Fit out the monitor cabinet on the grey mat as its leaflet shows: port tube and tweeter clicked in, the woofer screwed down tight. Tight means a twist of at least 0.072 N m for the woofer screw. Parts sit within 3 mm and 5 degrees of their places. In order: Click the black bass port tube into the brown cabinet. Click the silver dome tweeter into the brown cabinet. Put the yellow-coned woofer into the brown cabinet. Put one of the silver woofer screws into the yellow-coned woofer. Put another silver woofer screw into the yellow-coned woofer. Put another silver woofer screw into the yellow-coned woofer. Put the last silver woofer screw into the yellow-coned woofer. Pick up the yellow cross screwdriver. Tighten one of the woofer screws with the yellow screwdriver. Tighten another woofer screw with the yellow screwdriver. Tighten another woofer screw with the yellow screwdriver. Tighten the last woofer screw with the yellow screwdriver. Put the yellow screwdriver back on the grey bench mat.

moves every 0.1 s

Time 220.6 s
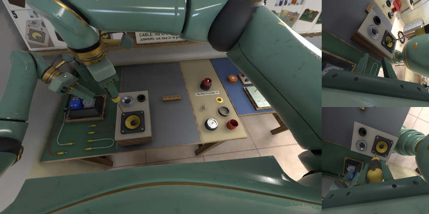C559 R462574309500600500570500428031e534525312 L428603324573566481526447419040e390582264 E495559

R510493492500443500500
R511494491500442500500
R511495490500442500500
R512496490500442500500
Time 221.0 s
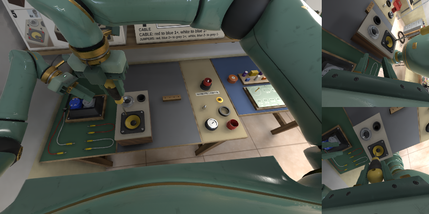C559 R466572306500600500600500494031e538519312 L428602324573566481526447419040e390582264 E495559

R512496491500443500500
R512497490500442500500
R512497490500442500500
R512498490499443499500e509492501
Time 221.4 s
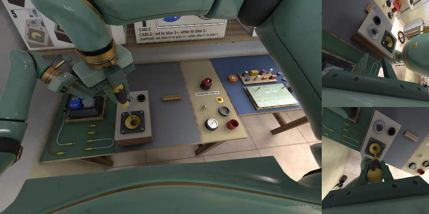C559 R471570302500600500563500578031e543513312 L428602324573566481526447419040e390582264 E495559

R512499490499443499500e508494500
R512500490500443500500
R512500490500442500500
R511501491500442500500
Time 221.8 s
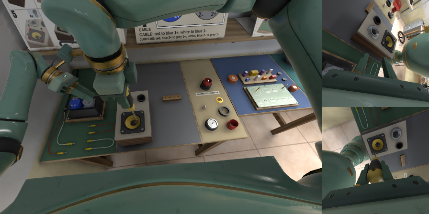C559 R476571298500600500495500600031e547510312 L428602324573566481526447419040e390582264 E495559

R510503491500442500500
R509505493500442500500
R508507494500443499500
R506508495500445499500
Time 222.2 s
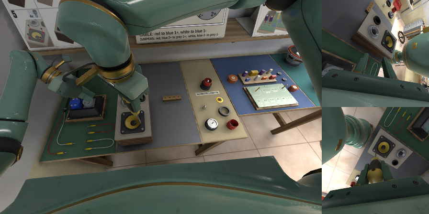C559 R480573295500600500416500554031e550508312 L428602324573566481526447419040e390582264 E495559

R504509496500448499500
R502508497500457500500
R501508498500468500500
R501507500500482500500
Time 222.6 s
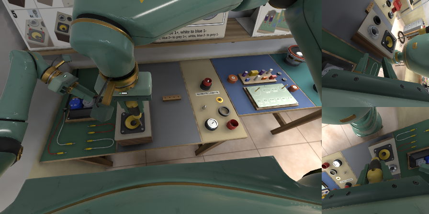C559 R481577294500600501400500493031e550507312 L428602324573566481526447419040e390582264 E495559

R500506500500492500500
R500504500
hold
R501499499500500500500
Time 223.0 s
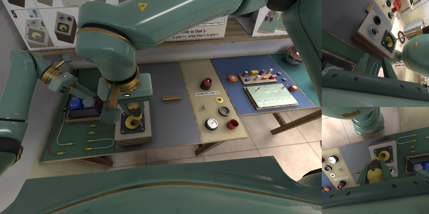C559 R481579294500600500401500486031e550508312 L428602324573566481526447419040e390582264 E495559

hold
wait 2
R500501497
R500503494e499506502
R500504495
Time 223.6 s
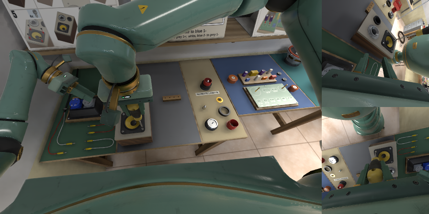C559 R481579293500600500401500486031e549509312 L428602324573566481526447419040e390582264 E495559

R500504498
R501505499
R501504500
R500503500
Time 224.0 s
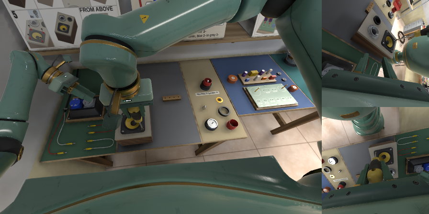C559 R481581292500600501401500486031e549511313 L428603324573566481526447419040e391582264 E495559

hold
hold
hold
R499502500500522500500
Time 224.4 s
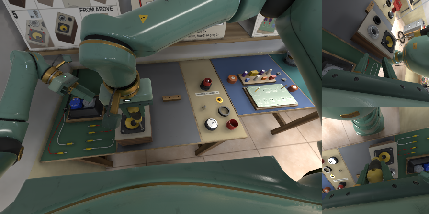C559 R481581292500600500401500486031e549511313 L428603324573566481526447419040e391582264 E495559

R498501500500545500500
R497501500500555500500
R498501501500557500500
R498501502500557501500
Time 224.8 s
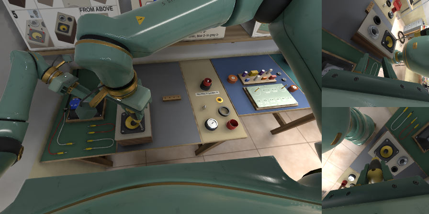C559 R480581292501600501416500554031e548513313 L428603324573566481526447419040e391582264 E495559

R498501502500557501500
R499501502500556500500e500514503
R499501502500557500500
R500501503500557501500
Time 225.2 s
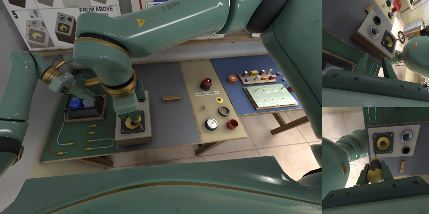C559 R479581293501600500482500598031e548518314 L428603324573566481526447419040e391582264 E495559

R501501503500557501500
R501501503500557501500
R501501503500556500500
R501501502500556500500e503519503
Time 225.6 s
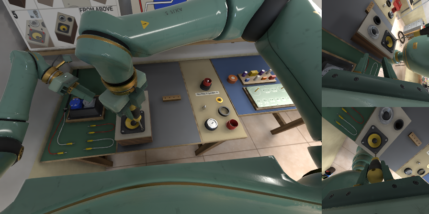C559 R479581295500600500559500581031e549523315 L428603324573566481526447419040e391582264 E495559

R502501502500557500500
R503501501500557501500
R503501501500557501500
R503501500500556500500
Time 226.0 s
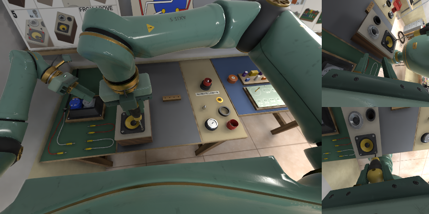C559 R480581295500600500599500512031e550530316 L428602324573566481526447419040e390582264 E495559

R502501500500556500500
R502501499500557500500
R503501499500557501500
R503501498500556501500e501522499
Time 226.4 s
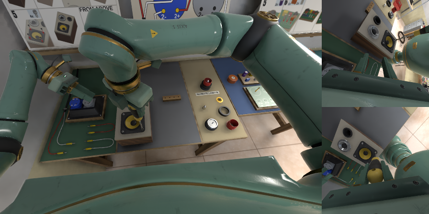C559 R481581295500600500577500436031e550536316 L428602324573566481526447419040e390582264 E495559

R502501498500553501500
R501501499500534500500
hold
R500501500500503500500
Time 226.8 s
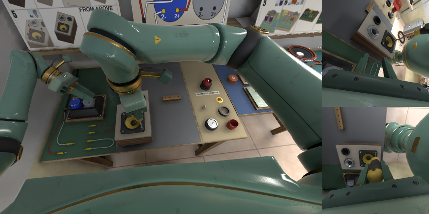C559 R482581294500600500536500407031e549541316 L428602324573566481526447419040e390582264 E495559

hold
hold
R500498500
R500495500500495500500
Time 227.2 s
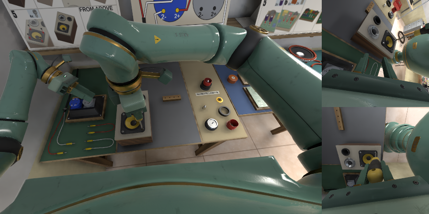C559 R482580294500600500536500407031e549541316 L428602324573566481526447419040e390582264 E495559

R499495501500475500500
R499497501500453500500
R498499502500442501500
R498499502500439501500e501485500
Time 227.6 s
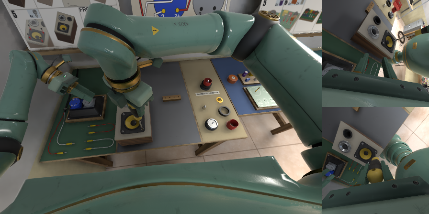C559 R481580295500600500587500450031e550535316 L428602324573566481526447419040e390582264 E495559

R498499501500439500500
R497499499500439500500
R497500499500439500500
R497499499500439500500
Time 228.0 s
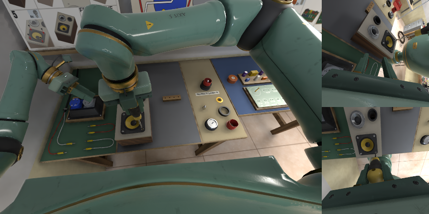C559 R480580295500600500597500526031e549528316 L428603324573566481526447419040e391582264 E495559

R498499498500439500500
R498499497500439500500
R499499496500439500500e497489498
R499499496500439500500
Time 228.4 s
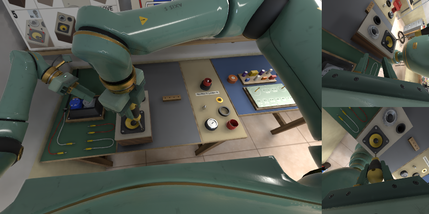C559 R479580294500600500530500595031e548521315 L428603324573566481526447419040e391582264 E495559

R500499497499439500500
R501499497499439500500
R502499496500439500500
R502499497500439500500
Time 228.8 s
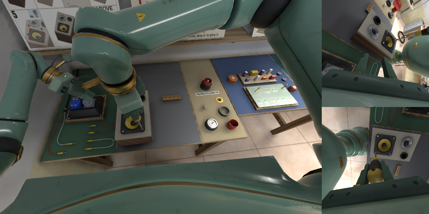C559 R479580293500600500445500583031e548516314 L428603324573566481526447419040e390582264 E495559

R503500497500439500500
R503500498500439500500
R504499499500439500500e502492498
R503499499500439499500e502495499
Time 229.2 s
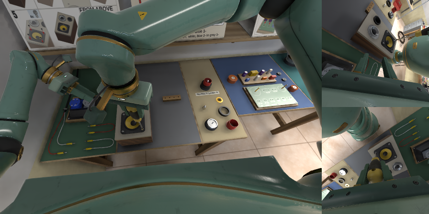C559 R481580292500600500400500509031e549511313 L428603324573566481526447419040e391582264 E495559

R503501500500439499500
R503502500500447499500
R501502500500488500500
R499502499500532500500
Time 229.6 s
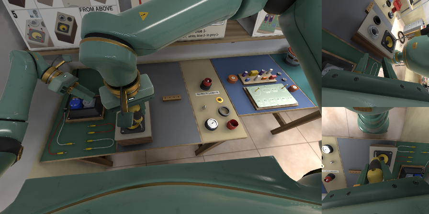C559 R481581292500600500405500468031e549509313 L428603324573566481526447419040e390582264 E495559

R497501499500555500500
R497501499500559500500
R497501500500560500500
R498500501500560500500
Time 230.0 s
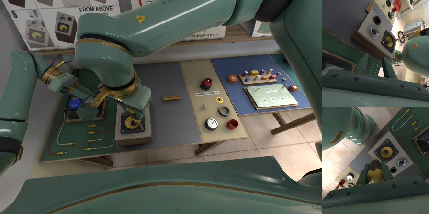C559 R480581292501600500414501551031e548513313 L428603324573566481526447419040e390582264 E495559

R498500502500560500500e499513503
R499500502500560500500
R499500502500560500500
R500500502500560500500
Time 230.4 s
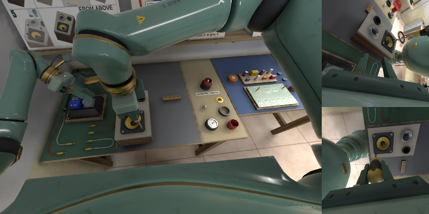C559 R479581293501600500484500599031e548517314 L428602324573566481526447419040e390582264 E495559

R500500502500560500500e502516503
R501500503500560500500
R501500503500560500500
R502500502500560500500
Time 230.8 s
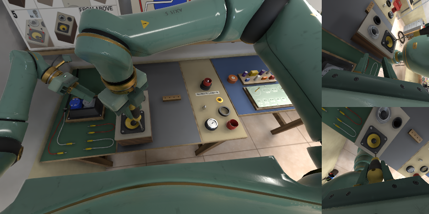C559 R479581295500600499566500575031e549524315 L428603324573566481526447419040e390582264 E495559

R502500501500560500500
R503500501500560500500
R503500500500559500500e502519501
R503500500500559500500
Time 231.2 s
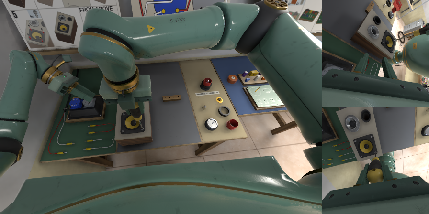C559 R480581295500600500600500498031e550530316 L428603324573566481526447419040e390582264 E495559

R503500499500560500500
R503500499500560500500
R503500498500560500500
R502500497500560500500e499521499
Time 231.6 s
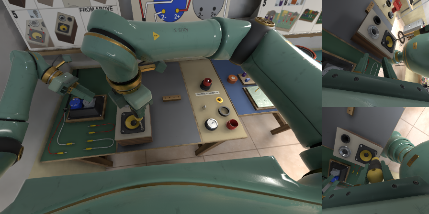C559 R482581295500600500571500429031e550537316 L428603324573566481526447419040e391582264 E495559

R501500497501559500500
R501500497500555500500
R501500498500536501500
hold
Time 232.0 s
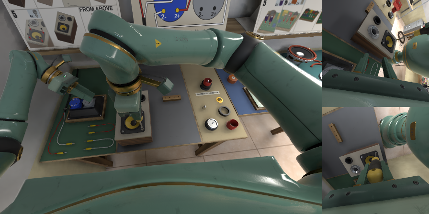C559 R482581294500600500503500400031e549544315 L428602324573566481526447419040e390582264 E495559

hold
hold
R499497500
R500495500500496500500
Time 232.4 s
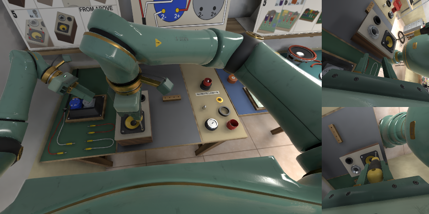C559 R482581294500600500503500400031e549544315 L428602324573566481526447419040e390582264 E495559

R500496501500475501500
R500499502500452500500
R499499502500441500500e502483502
R498499502500440500500
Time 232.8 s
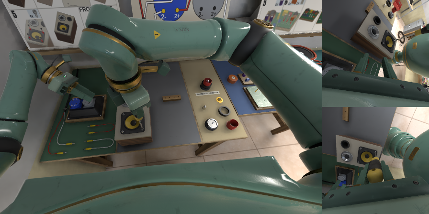C559 R482580295500600500566500425031e550538316 L428602324573566481526447419040e390582264 E495559

R497499502500439500500
R497499501500439500500
R497499500500439501500
R497499499500439501500
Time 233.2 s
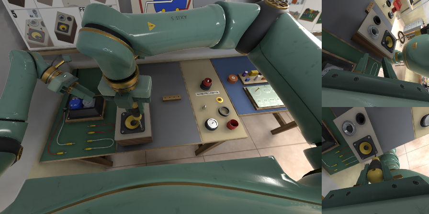C559 R480580295500600500600500504031e550530316 L428602324573566481526447419040e390582264 E495559

R498499499500439500500e499487499
R498499498500439500500
R498500498500439500500
R498499497500439500500
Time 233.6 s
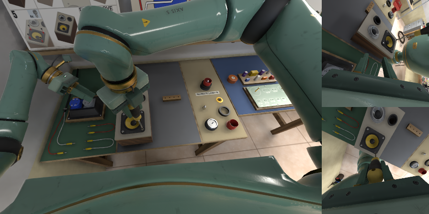C559 R479580295500600500559500581031e549524315 L428603324573566481526447419040e390582264 E495559

R499499496500439500500
R500499496500439500500
R500499496500439500500
R501499496500439500500
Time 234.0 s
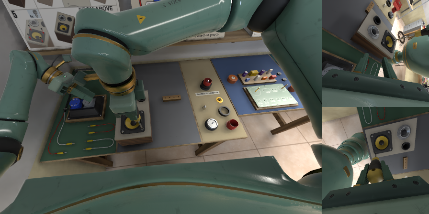C559 R479580293500600500474500597031e548517314 L428603324573566481526447419040e390582264 E495559

R502499497500439500500e499493498
R503500497500439500500
R503499498499439500500
R503499498500439499500
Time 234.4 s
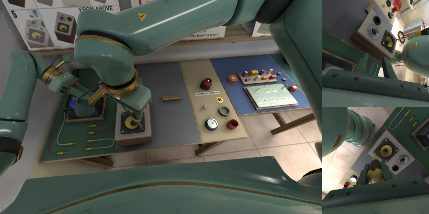C559 R480580292500600500409500540031e549513313 L428603324573566481526447419040e390582264 E495559

R503501499500439499500
R503502499500447500500
R502502500500487500500
R499502500500530500500
